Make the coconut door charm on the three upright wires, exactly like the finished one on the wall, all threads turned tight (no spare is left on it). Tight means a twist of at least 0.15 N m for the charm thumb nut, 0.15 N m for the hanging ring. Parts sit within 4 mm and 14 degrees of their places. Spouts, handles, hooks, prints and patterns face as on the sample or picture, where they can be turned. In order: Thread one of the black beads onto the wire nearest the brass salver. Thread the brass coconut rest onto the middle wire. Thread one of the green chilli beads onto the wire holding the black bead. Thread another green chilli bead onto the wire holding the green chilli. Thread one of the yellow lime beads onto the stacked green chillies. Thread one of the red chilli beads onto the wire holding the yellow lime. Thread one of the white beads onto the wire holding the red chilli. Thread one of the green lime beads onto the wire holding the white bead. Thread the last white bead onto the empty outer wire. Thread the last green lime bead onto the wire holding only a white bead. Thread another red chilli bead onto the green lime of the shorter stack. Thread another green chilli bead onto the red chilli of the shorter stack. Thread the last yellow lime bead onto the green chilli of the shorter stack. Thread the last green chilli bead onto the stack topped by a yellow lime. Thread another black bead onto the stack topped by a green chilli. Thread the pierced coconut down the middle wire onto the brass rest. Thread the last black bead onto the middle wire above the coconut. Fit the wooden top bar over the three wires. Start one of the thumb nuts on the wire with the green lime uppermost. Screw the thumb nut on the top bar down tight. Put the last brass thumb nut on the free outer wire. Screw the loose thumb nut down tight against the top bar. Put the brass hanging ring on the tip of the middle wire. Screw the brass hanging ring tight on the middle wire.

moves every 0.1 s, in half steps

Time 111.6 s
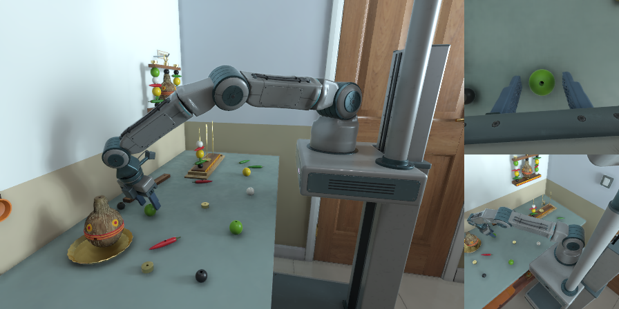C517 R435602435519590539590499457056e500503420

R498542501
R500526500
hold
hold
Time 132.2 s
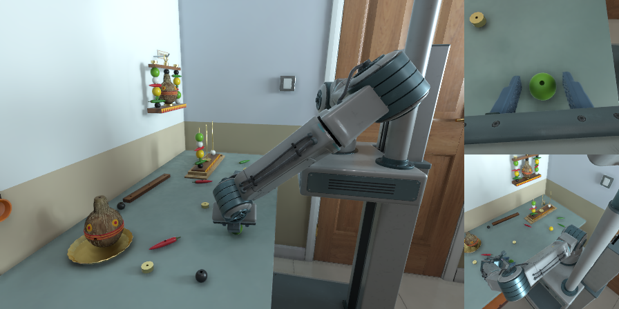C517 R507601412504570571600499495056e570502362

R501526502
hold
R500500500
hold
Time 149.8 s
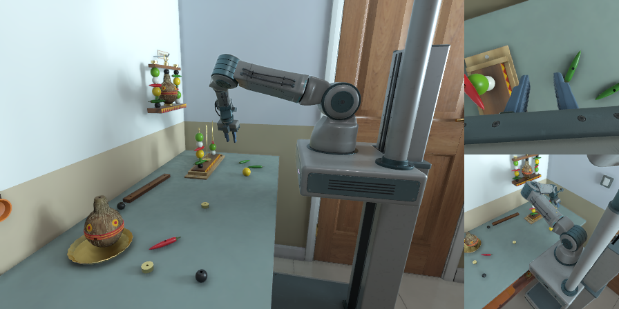C517 R504581580518591538590500457033e499490477

R588580488500562500500
R576578490499556498500
R554564492499544498500
R534544496500530500500
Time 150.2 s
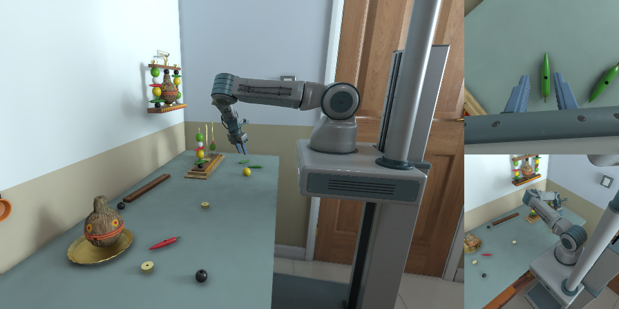C517 R518596579532590529568499427033e497505481

R518520497500514500500
R506506498500504500500
hold
hold
R500520500
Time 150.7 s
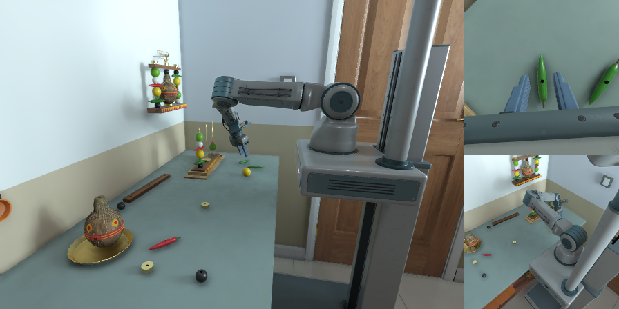C517 R519597578532590527565499424033e497508482

R500540500
R499548502
R498544501
R500526500500502500500
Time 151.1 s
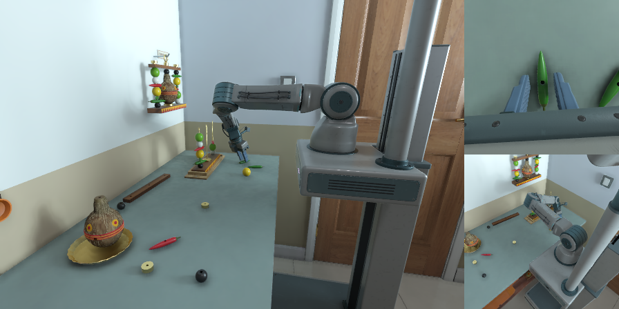C517 R519606578533590527566499425033e498514484

hold
R500500500
hold
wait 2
R500498500500500500475
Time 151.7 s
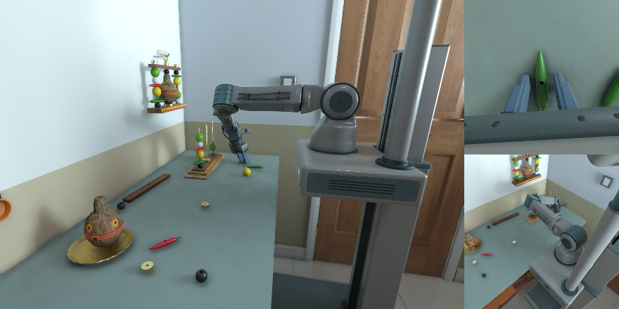C517 R519607578533590527565499424033e498515484

hold
R500500500
hold
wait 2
R500478500
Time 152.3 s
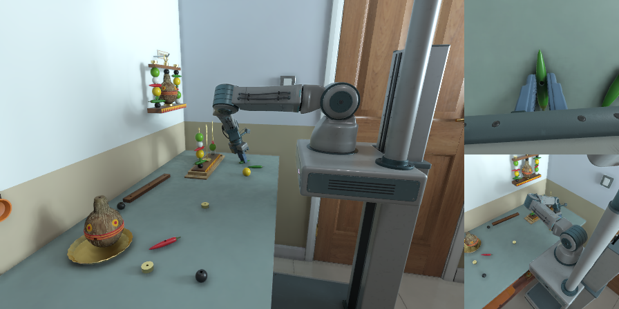C517 R519607578533590527565499424015e498515484

R498454501500498500500
R489422503500488500500
R478400509500476500500
R464386513500466500500
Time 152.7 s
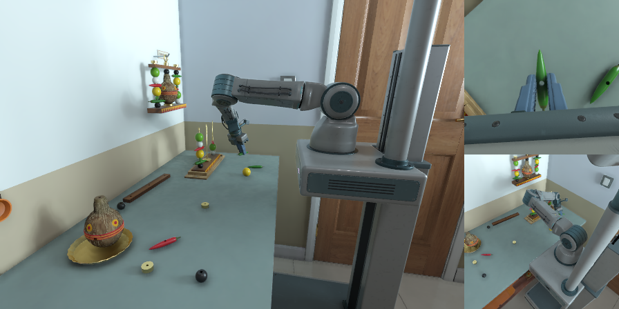C517 R518595579531591529570499428015e497504481

R456384515500458500500
R450384515500454500500
R444386517500452500500
R439390518500452500500
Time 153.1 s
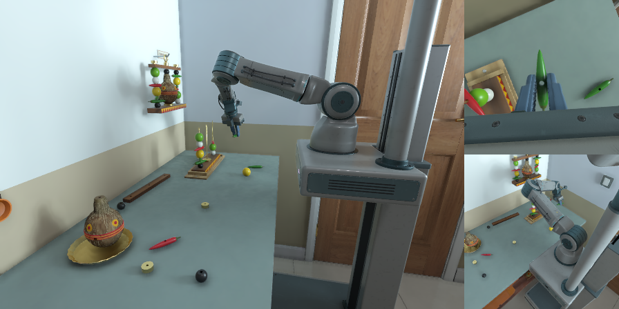C517 R508570582520591537588499453015e500485477

R432396523500452500500
R418406527500452500500
R409420529500452500500
R400450530501452502500
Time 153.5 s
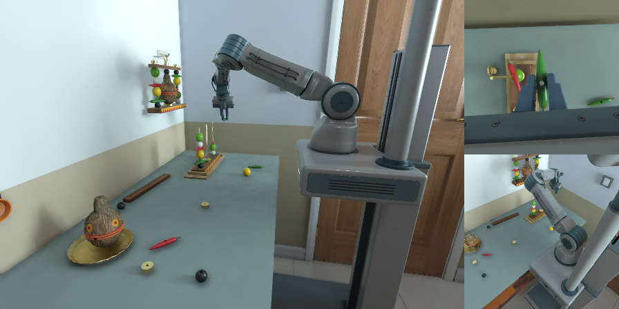C517 R489547588504591542600499492015e505474480

R402482529501456502500
R427512522501468502500
R460528512500482500500
R484524503
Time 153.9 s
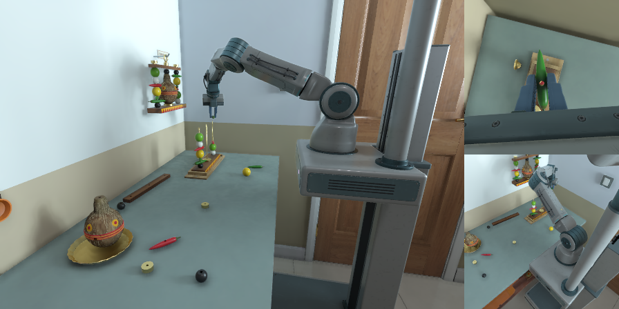C517 R474547593494591542599499516015e506477487

hold
R500502500
hold
hold
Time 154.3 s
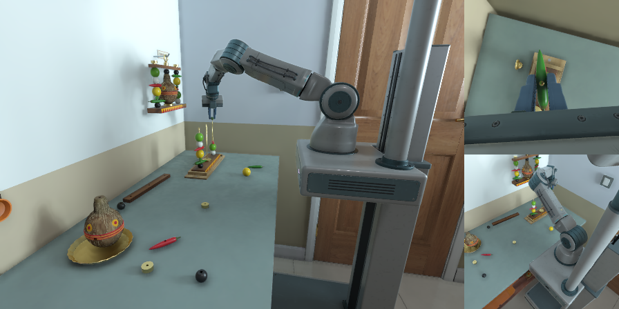C517 R473548593494591542599499517015e506478487

R500504500
R502508499
R502512499
R500512500
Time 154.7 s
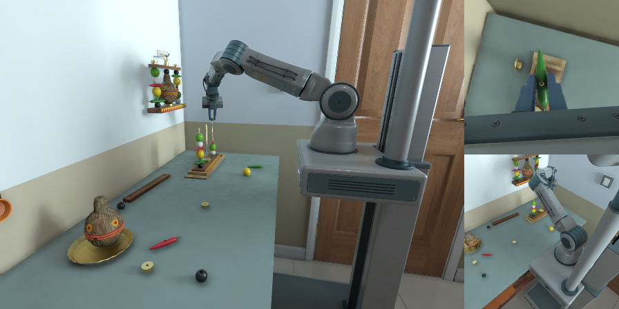C517 R473550593494591542599499517015e506478487

R500512500
R500508500
hold
hold
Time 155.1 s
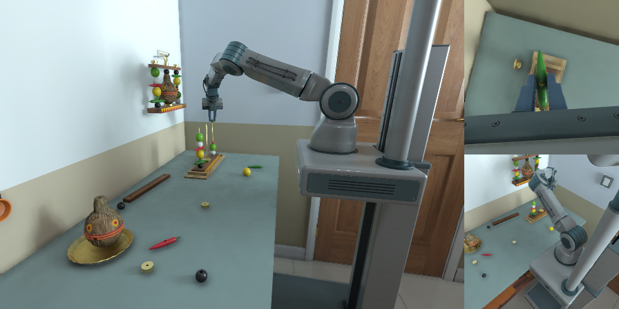C517 R473552593494591542599499517015e505479487

R500516500
R500538500e500508506
R500562500e497520509
R500576500501500502500e490534509
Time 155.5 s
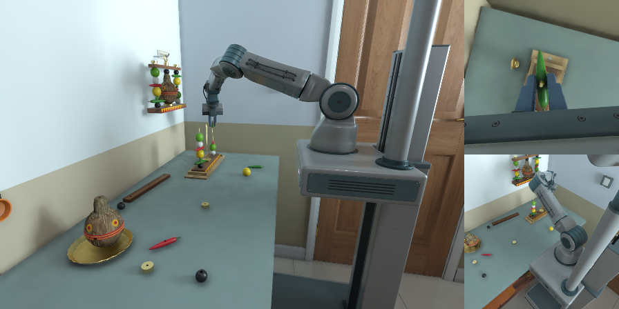C517 R473561593494591542599499517015e505481489

R500586500e488542510
R500584500
R500566500
R500546500
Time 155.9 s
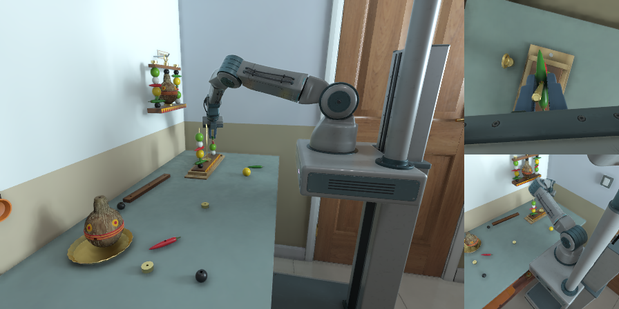C517 R473577593493591542599500517015e503490491

R500522500
hold
hold
R499498498500500500515
hold
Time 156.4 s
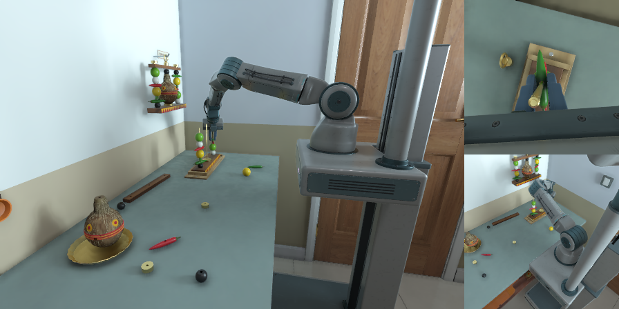C517 R473579593493591542599500517016e503492491

hold
hold
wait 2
R502476491500500500526
R504450478
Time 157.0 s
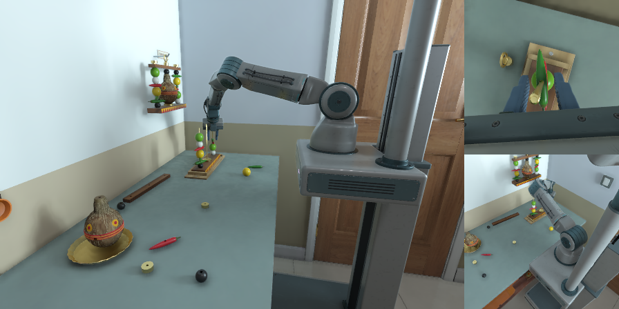C517 R473577592493591542599500517049e503490490

R511420459
R522410441502502499500
R547448419504506501500
R569502404506508500500
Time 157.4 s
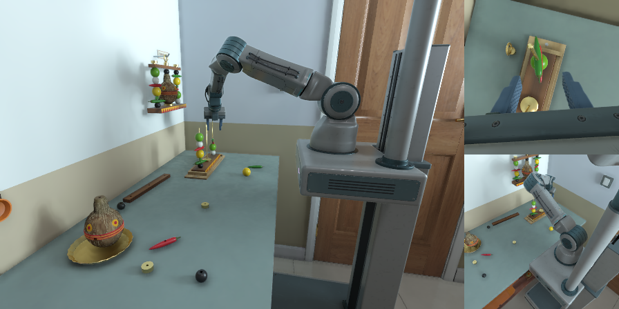C517 R478562580493590544599500515056e504475476

R580538399506510500500
R583550402508512500500
R584556404508512500500e525450463
R579558408508510500500
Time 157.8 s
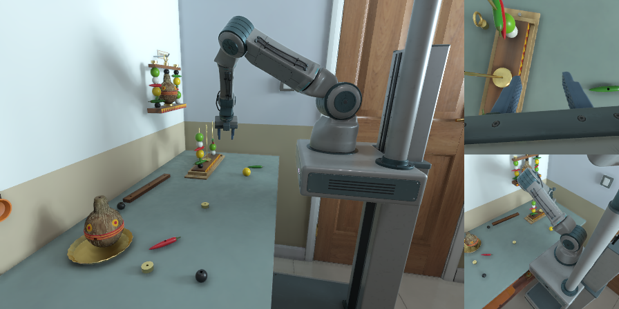C517 R495572559496587549600500507056e508463464

R564550429506508498500
R550540450503508497500
R536532460502506499500
R532530461502504501500
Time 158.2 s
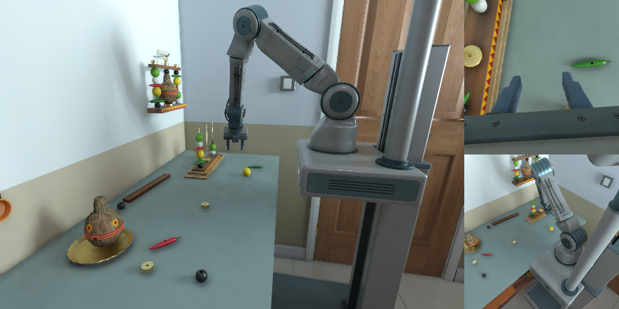C517 R507580546500585553600499502056e519451478

R539538455504504501500
R551558439506508500500e489528534
R551566435506508500500
R541554448504506501500
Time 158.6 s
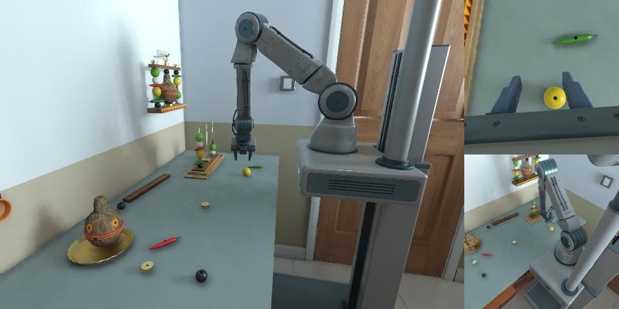C517 R516591534501583556600500497056e519456486

R526534469502504499500
R513516488
hold
hold
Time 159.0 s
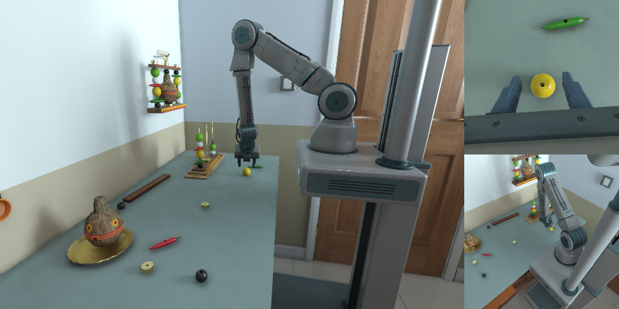C517 R520596530503582557600500496056e516460488

R500520500
R500540500500502500500
R502548499
R502542499
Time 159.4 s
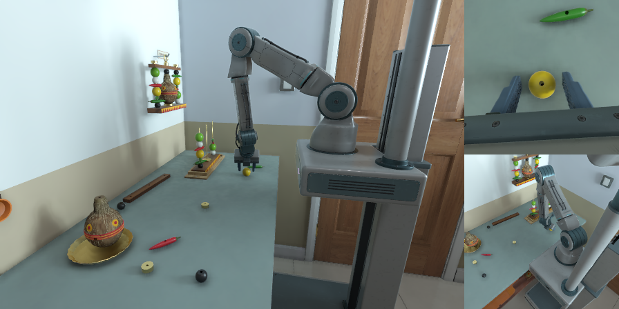C517 R520603530503582557600500495056e513466491

R500526500
R500510500
hold
hold
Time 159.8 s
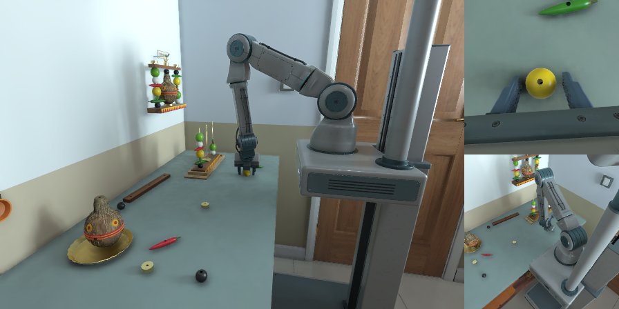C517 R520606530503582557600500495056e512470492

R500498500500500500474
hold
R500500500
hold
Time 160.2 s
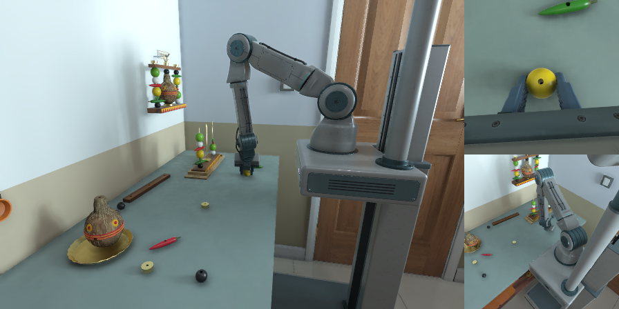C517 R520606530503582557600500495037e512470492

hold
hold
R498476501500498500504
R497446505
R487416519500490500500
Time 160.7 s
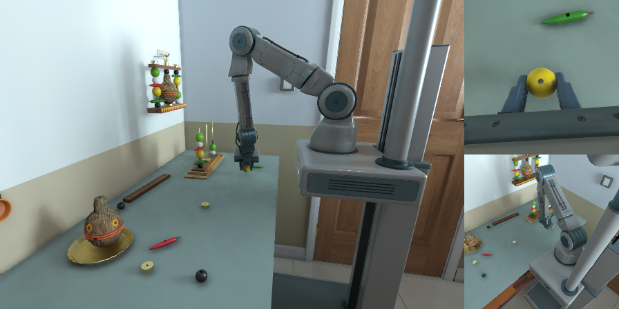C517 R519598530502582557600500496037e515464490

R474396537500480500500
R461388551500472500500e569404467
R455386559500468500500e572416468
R448390564500464500500e569430473
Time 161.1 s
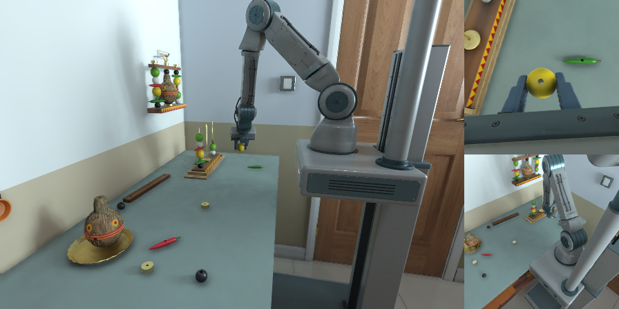C517 R511574542490582556598500518037e529445484

R445394569500464500500
R441400576500464500500
R439406581500464500500
R435418588501466502500
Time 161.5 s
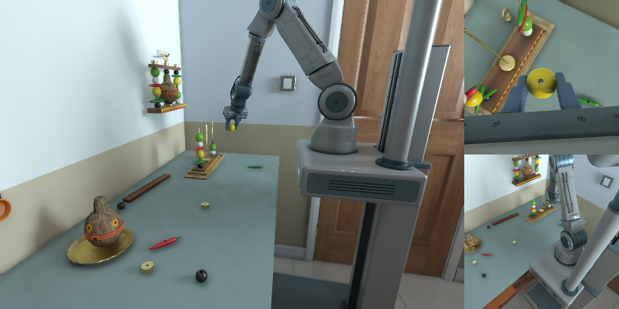C517 R498554558476582551590499544037e539436481

R430430594501466502500
R425442598500464500500
R422454601500464500500e495532566
R422478601501466502500e486550577
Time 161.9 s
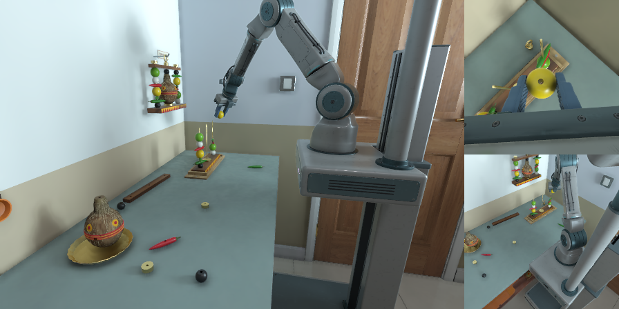C517 R482542579464583543576499565037e541439492

R426504593501468502500e484562586
R447524568501476502500e489558574
R470530540501486502500
R486522515
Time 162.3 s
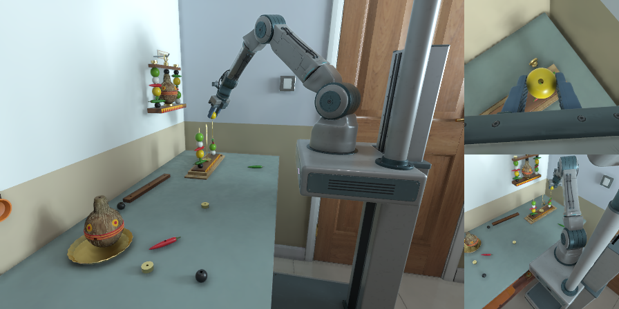C517 R472546592457582537565500576037e538451507

hold
R499502498501500502500
hold
hold
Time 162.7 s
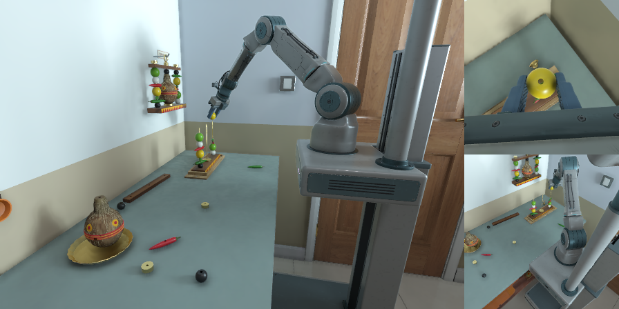C517 R472547592456582537565500576037e538452508

R500502500
hold
hold
R500502500
hold
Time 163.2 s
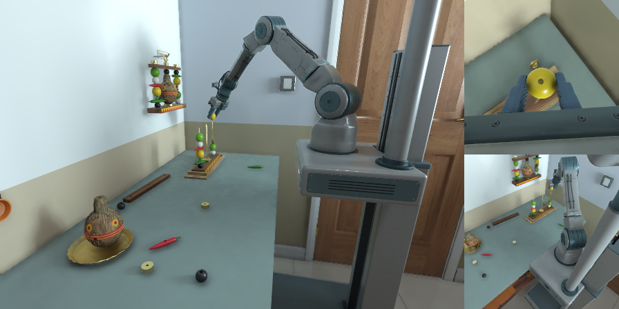C517 R472547592456582537565500576037e538452508

hold
hold
R500502500
R500506500
R500508500
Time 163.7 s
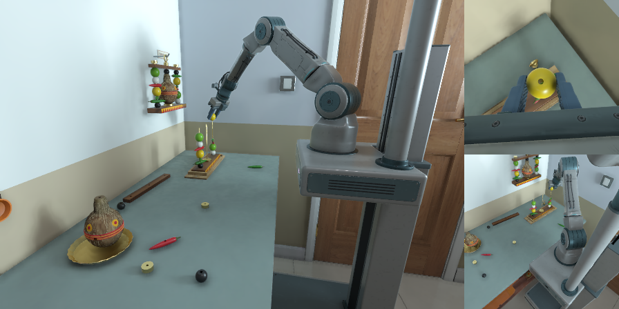C517 R472548592456582537565500576037e538452508

R500510500
R499510498
R499510498
hold
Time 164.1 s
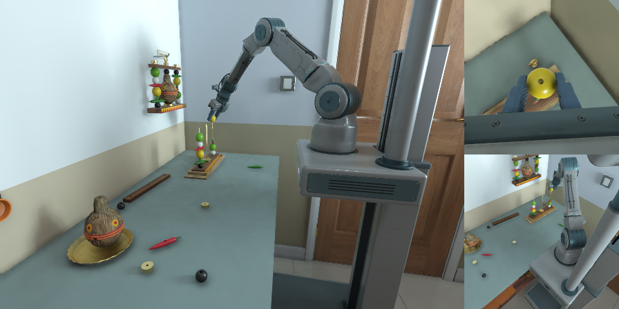C517 R472550592456582537565500576037e538453509

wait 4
R500498500
hold
R500498500
hold
hold
R500522500
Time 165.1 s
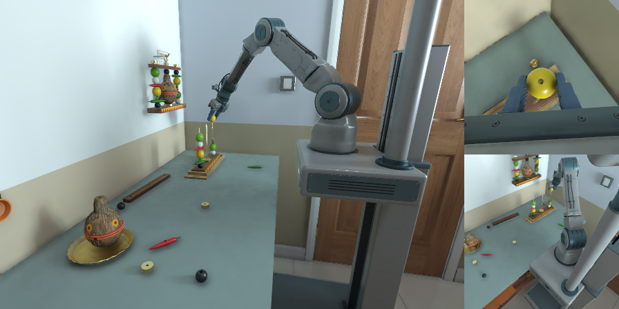C517 R472550592456582537565500576037e538453509

R500550500
R500582500
R500596500
R499584498
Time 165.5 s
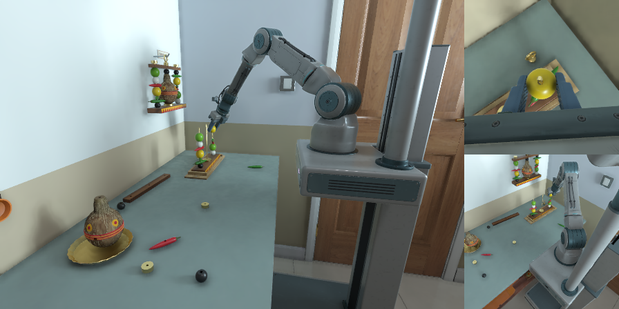C517 R472568592456582537565500576036e537460516

R500560500500500500500
R502530499
hold
hold
hold
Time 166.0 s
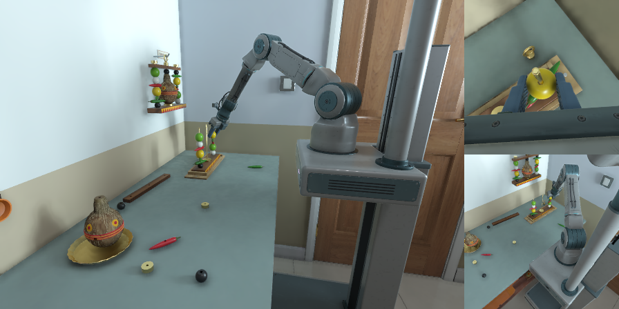C517 R472574592456582537565500576036e538465520

R500500500500500500518
hold
hold
hold
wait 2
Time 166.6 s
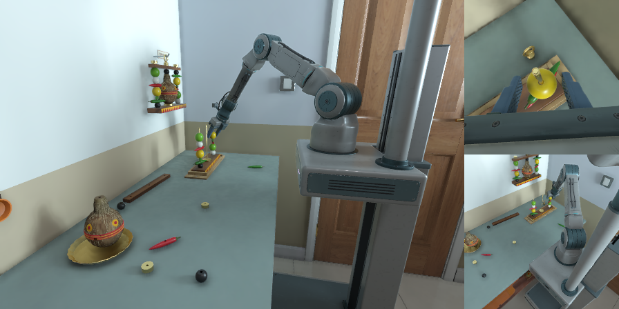C517 R472574592456582537565500576054e538465520

R513482488
R532466474
R558454456500494500500
R579460443500486500500
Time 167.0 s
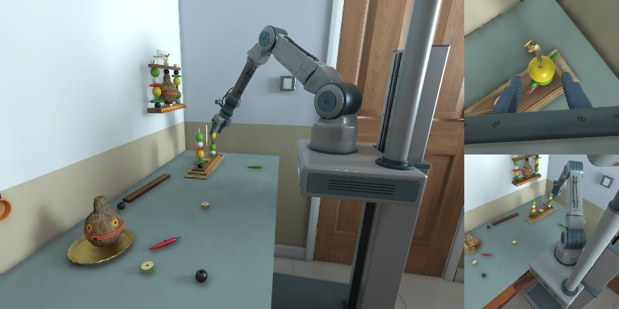C517 R478568587456582537564500577054e546457519

R587490443500476500500
R589522448498470499500
R591544450498464499500
R598556444498458501500
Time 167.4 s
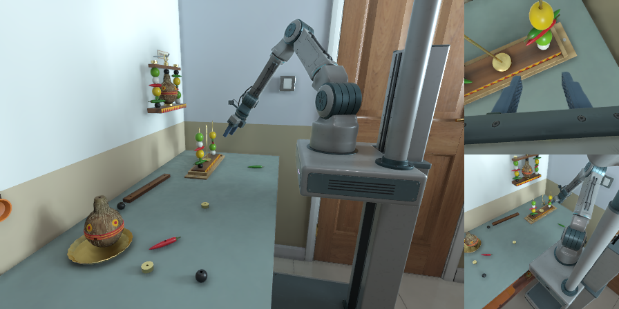C517 R497570575450582527546500589054e574453528

R604562442501454502500
R602568442499454502500
R594574445498456501500e596556528
R589580448498458501500e565552520
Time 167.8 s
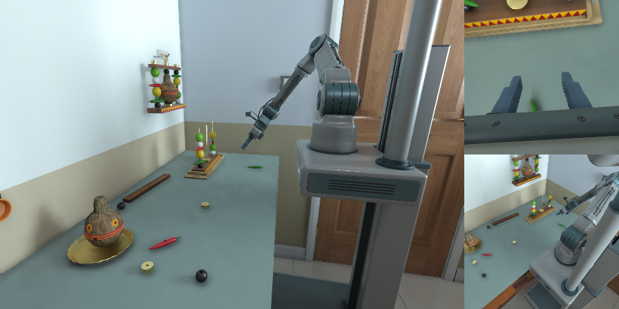C517 R517582565444582511519500598054e601465537

R575574457500462500500e541544517
R553556469500472500500e523534514
R530534481500482500500e505518509
Re499506502
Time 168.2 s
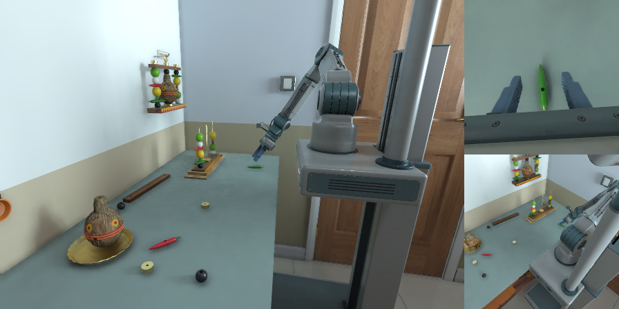C517 R531596556442582497495500600054e607473540

hold
hold
R500500500
R501512502500500500478
